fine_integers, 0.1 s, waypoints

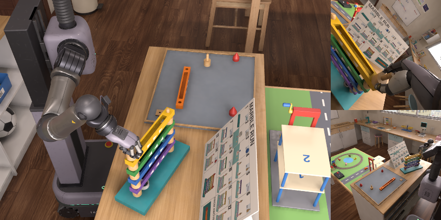R 318 -570 1071, 1 4 -100, 93 -36 0, 25, tips 14 20 105, 18 59 106, 4 56 105, -9 34 56. Base. Camera 447 -1278 1961, -2 70 -71, 100 -1 -3
31769,-56976,107120,-25732,-17650,-499,2533,1397,1967,10504,1763,5904,10640,367,5615,10520,-856,3403,5565,0,0,0

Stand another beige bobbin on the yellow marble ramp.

31741,-56981,107077,-25761,-17662,-462,2553,1397,1867,10504,1763,6004,10640,367,5715,10520,-856,3347,5550,13,20,1
